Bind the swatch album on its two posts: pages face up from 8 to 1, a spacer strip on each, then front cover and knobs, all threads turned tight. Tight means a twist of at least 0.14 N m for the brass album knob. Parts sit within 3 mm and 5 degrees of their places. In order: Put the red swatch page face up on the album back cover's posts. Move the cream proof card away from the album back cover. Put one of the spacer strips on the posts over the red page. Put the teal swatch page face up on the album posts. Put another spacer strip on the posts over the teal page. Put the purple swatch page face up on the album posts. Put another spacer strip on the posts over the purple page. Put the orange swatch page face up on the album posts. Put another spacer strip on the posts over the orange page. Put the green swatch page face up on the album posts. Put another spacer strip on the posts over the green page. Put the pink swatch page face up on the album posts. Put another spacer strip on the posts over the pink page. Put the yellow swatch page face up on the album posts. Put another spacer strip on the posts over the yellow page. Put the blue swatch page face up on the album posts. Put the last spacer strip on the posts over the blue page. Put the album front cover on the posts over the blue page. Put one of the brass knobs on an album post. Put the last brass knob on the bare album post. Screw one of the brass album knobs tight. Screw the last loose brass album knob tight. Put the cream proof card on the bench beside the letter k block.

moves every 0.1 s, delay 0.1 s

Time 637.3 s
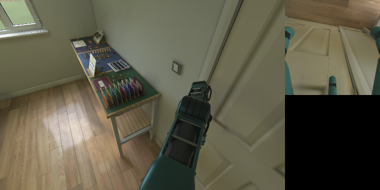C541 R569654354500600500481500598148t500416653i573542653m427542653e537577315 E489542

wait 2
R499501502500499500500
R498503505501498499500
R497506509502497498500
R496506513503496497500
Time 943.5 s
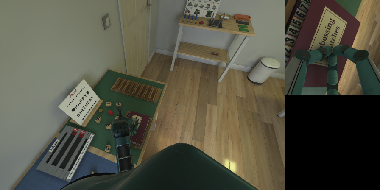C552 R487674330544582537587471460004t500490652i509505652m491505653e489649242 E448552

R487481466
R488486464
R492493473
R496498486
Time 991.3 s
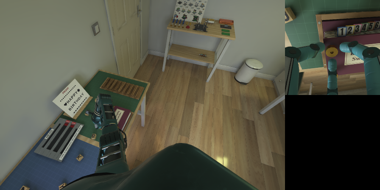C552 R440699345509599509571487569034t500474653i522513652m478513653e470628290 E448552

R500500499500440500500
R500500499500439500500
R500500500500440500500
R500499500500440500500
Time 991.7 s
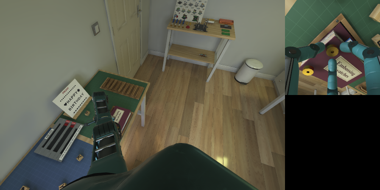C552 R440699345499599513493487599034t500474653i522513652m478513653e465621296 E448552

R500499500500440500500
R501500500500444499500
R500500500500463499500
R500500499
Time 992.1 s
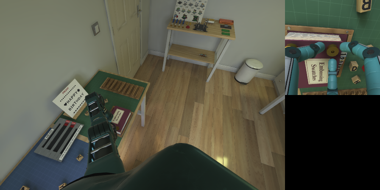C552 R440699345490599508423487563034t500474653i522513652m478513653e461620295 E448552

hold
hold
R500500501500476500500
R500500501500452500500
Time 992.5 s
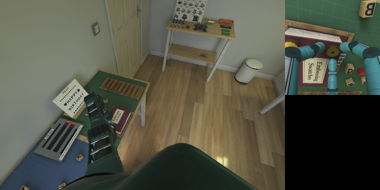C552 R440699345489599507418487556034t500474653i522513652m478513653e461621294 E448552

R500500500500441500500
R500500500500439500500
R500500500500439500500
R500500501500439500500t500502500i499499500m501499500
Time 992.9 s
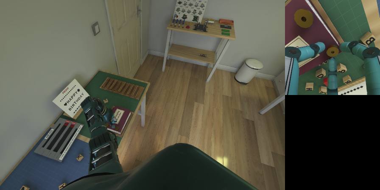C551 R440699345487599496404487476034t500474653i522513652m478513653e462627287 E448552

R500500501501440500500t500504499i496498499m505497498
R500501500501440500500t500501500i499499500m501499500
R500501499500440500500
R499501499500441500500t500502501i499499501m501500501
